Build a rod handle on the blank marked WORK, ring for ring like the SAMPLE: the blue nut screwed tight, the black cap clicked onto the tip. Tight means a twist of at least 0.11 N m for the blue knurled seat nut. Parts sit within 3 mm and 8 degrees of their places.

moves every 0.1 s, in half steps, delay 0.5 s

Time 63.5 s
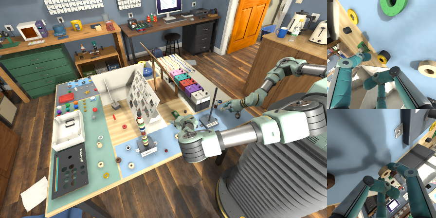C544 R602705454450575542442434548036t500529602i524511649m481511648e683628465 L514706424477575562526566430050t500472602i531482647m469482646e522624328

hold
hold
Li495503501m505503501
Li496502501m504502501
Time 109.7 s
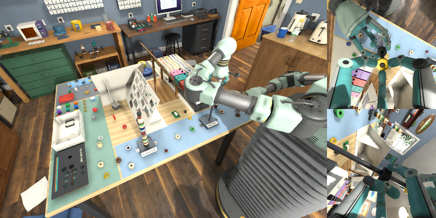C544 R571659432400507500493400499036t500529602i522511648m478510648e695647459 L570639433500600500483500401025t500523632i518492632m483492632e529597378

L504518498
hold
hold
hold
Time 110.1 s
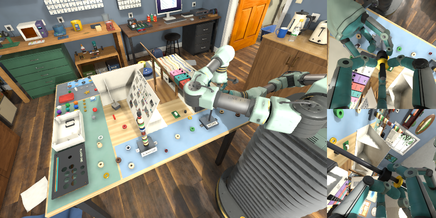C544 R571659432400507500493400499036t500529602i522511648m478510648e695647459 L570648433500600500483500401025t500523632i518492632m483492632e529602378

Lt500496498i495502497m504502498
Lt500499499i498501499m501501499
Lt500501500i501500500m499500500
Lt500503500i502499500m498499500
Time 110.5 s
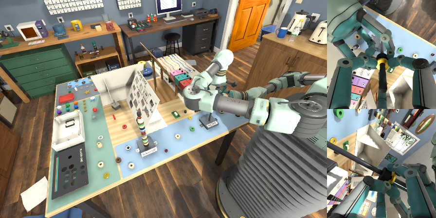C544 R571659432400507500493400499036t500529602i522511648m478510648e695647458 L570652433500600500483500401025t500523632i518492632m483492632e529607378

Lt500504500i504498500m497498500
Lt500507500i508494500m491494500
Lt500505500m493494500
Lt500502500i505496500
hold
Lm499499500
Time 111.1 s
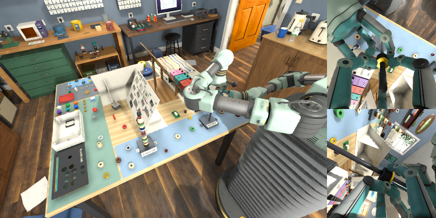C544 R571659432400507500493400499036t500529602i522511648m478510648e695647458 L570652433500600500483500401027t500524632i518491632m482492632e529607378

hold
hold
hold
R504516500 L502480498
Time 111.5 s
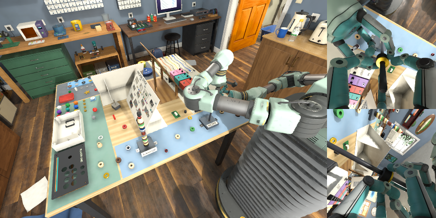C544 R571659432400507500493400499036t500529602i522511648m478510648e695647458 L570652433500600500483500401044t500530632i526486632m474486632e529607378

R506538500500500498500 L502460498
R506562500499500490500e501518488 L502434500
R506572498499500482500e490496501 L504420500
R504576498500500470500 L504412500
R506576500500500460500 L504414500
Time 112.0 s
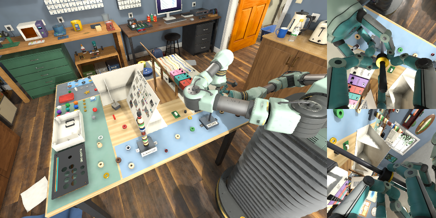C544 R571659432400507500493400499036t500529602i522511648m478510648e695648458 L570651433500600500483500401044t500530632i526485632m474486632e529607378

R506574500501500454500 L502426498
R506572500501500452500 L504442498
R504572500501500452500 L504464498
R504572500501500452500e419414511
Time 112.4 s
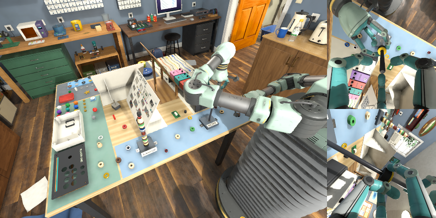C544 R572671432401516499484401500036t500529602i522512648m478511648e694648457 L570639433500600500483500401044t500530632i526485632m474485632e529597378

R504570500501500454500e412416501
R504566500501500456500
R504558500500500460500
R504548500500500466500
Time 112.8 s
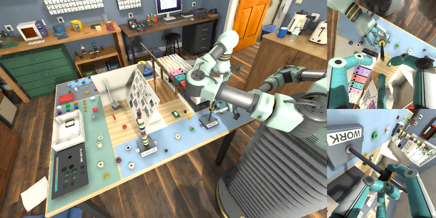C544 R572685432409542499458409499036t500529602i522511648m478511648e684636462 L570629433500600500483500401044t500530632i526485632m474485632e530588378

R506536500501502476500
R506530500501502484500
R506526500499500490500
R504524500
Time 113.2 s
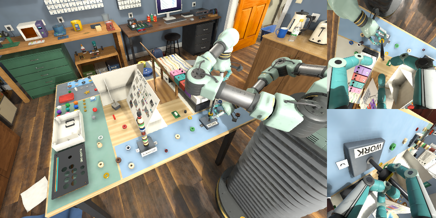C544 R573698432423564499436423499036t500529602i522512648m478511648e670623461 L570628433500600500483500401044t500530632i526485632m474485632e530587378

R504516500500500498500
hold
hold
hold
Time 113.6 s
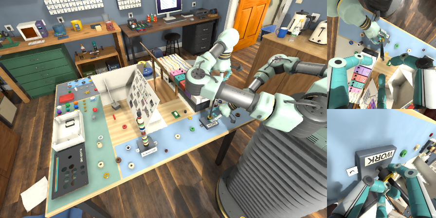C544 R573705432431573500427431499037t500529602i522513648m478512648e663619459 L570628433500600500483500401044t500530632i526485632m474485632e530587379

Ri505503500m495503500
Rm496502499
Ri504502499m496502499
Ri504502499m495503499
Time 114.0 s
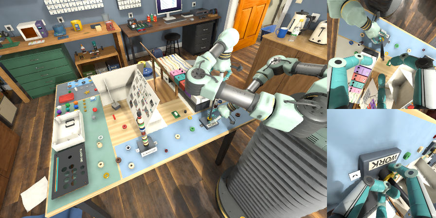C544 R573707432432573500427432499037t500529602i523513648m479512648e663621458 L570628433500600500483500401044t500530632i526485632m474485632e530587379

Ri504502499m495503499
Rm495503499
Rm497502500
hold
hold
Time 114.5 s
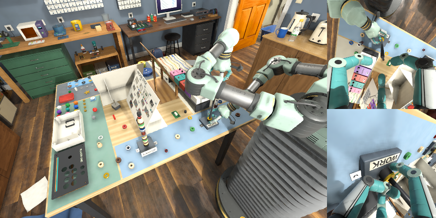C544 R573707432432573500427432499044t500529602i527516648m474515647e663621458 L570628433500600500483500401044t500530632i526485632m474485632e530587379

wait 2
Lt500494499i497501501m503501501
Lt500498503
Lt500496502
Lt500493498i498501501m502501501
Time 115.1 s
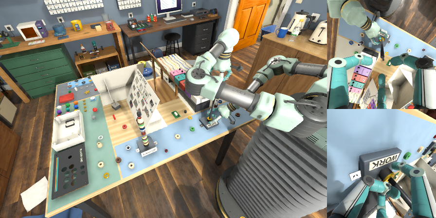C544 R573707432432573500427432499050t500529602i531517647m469518647e663621458 L570628433500600500483500401044t500530632i526485632m474485632e530587378

Lt500493498i498501501m502501501
Lt500493498i498501501m502501501
Lt500493497i498501501m502501501
Lt500493497i498501501m502501501
Lt500493497i498501501m502501501
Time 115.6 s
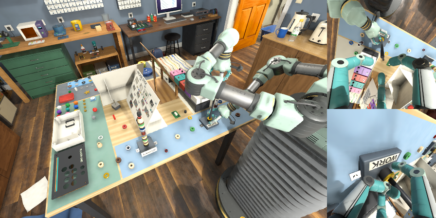C544 R573707432432573500427432499050t500529602i531517647m469518647e663621458 L570628433500600500483500401038t500526634i524486633m476486633e530587378

Lt500493497i498501501m502501501
Lt500493496
Lt500493496i500500501m500500501
Lt500494496i501500502m499500502
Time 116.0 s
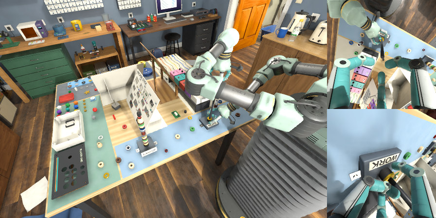C544 R573707432432573500427432499050t500529602i531517647m469518647e663621458 L570628433500600500483500401027t500515630i521488635m479488635e530587378

R506496498 L502496496t500494496
R518494499 L495492480504500500500t500494496i501499502m499499502
R536488500 L487486459508500500500t500494496i501499502m499499502e477510457
R554484499 L474482433514500497500t500494496i501499502m499499502e463518424
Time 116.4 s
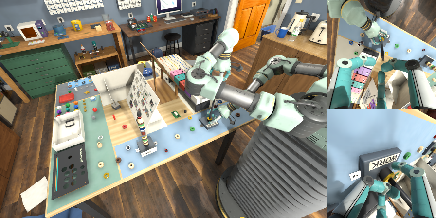C544 R573707432432573500427432499050t500529602i531517647m469518647e663621458 L570628433500600500483500401019t500507626i520489636m480489636e530587378

R564480498 L463486414518500497500t500494495i502499501m498499501e456528397
R560482498 L446506403524500495500t500495495i502499501m498499501
R550486499 L432532402528500494500t500495496i502499502m498499502
R532490498 L423564419530500494500t500495496
